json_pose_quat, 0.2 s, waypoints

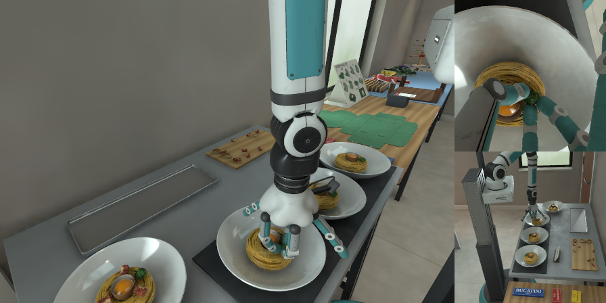R 306 213 59, 0 0 -100, 0 100 0, 15, tips 0 -15 146, 106 -34 135, 10 13 147, -9 12 147, -106 -34 135. Base. Camera 201 557 456, 51 -73 -46, -83 -56 -3
{"arm": {"position": [0.306, 0.213, 0.059], "rotation": [0.000, 0.002, -1.000, 0.001], "gripper": 0.015, "thumb": [0.000, -0.015, 0.146], "index": [0.106, -0.034, 0.135], "middle": [0.010, 0.013, 0.147], "ring": [-0.009, 0.012, 0.147], "little": [-0.106, -0.034, 0.135]}, "base": [0.000, 0.000, 0.000]}

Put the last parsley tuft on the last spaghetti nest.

{"arm": {"gripper": 0.012, "middle": [0.009, 0.011, 0.146], "ring": [-0.008, 0.011, 0.147]}}
